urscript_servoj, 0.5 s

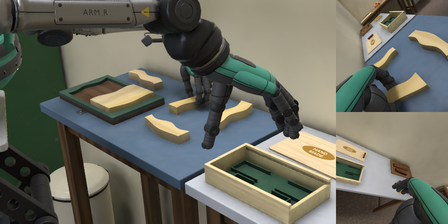R joints 36 113 -38 121 91 -43 23, 413 -420 269, 0 0 -100, 100 0 0, 96, tips 15 -12 123, 21 106 124, 4 106 125, -13 107 122, -28 104 102. L joints 46 35 -34 54 84 -74 -77, 557 275 25, 1 -2 -100, -29 96 -2, 27, tips 15 -26 124, 24 -68 125, 6 -68 125, -10 -40 63, -21 -39 57. Torso joints 326. Base. Camera 132 -1086 638, 22 88 -41, 96 -28 -8
servoj([0.6350, 1.9692, -0.6637, 2.1151, 1.5908, -0.7586, 0.4076]) # right
rq_move(0) # right
set_thumb([0.015, -0.012, 0.123]) # right
set_index([0.021, 0.106, 0.124]) # right
set_middle([0.004, 0.106, 0.125]) # right
set_ring([-0.013, 0.107, 0.122]) # right
set_little([-0.028, 0.104, 0.102]) # right
servoj([0.8035, 0.6083, -0.5954, 0.9462, 1.4692, -1.2984, -1.3511]) # left
rq_move(184) # left
set_thumb([0.015, -0.026, 0.124]) # left
set_index([0.024, -0.068, 0.125]) # left
set_middle([0.006, -0.068, 0.125]) # left
set_ring([-0.010, -0.040, 0.063]) # left
set_little([-0.021, -0.039, 0.057]) # left
set_torso([0.326])
set_base([0.000, 0.000, 0.0000])

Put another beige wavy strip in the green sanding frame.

servoj([0.6360, 1.9707, -0.6650, 2.1160, 1.5916, -0.7574, 0.4073]) # right
servoj([0.8025, 0.6441, -0.5835, 1.0293, 1.4719, -1.3301, -1.2897]) # left
rq_move(225) # left
set_thumb([0.016, -0.045, 0.118]) # left
set_index([0.023, -0.057, 0.122]) # left
set_middle([0.006, -0.057, 0.121]) # left
set_ring([-0.010, -0.041, 0.057]) # left
set_little([-0.021, -0.040, 0.053]) # left
set_base([0.000, 0.000, -0.0003])
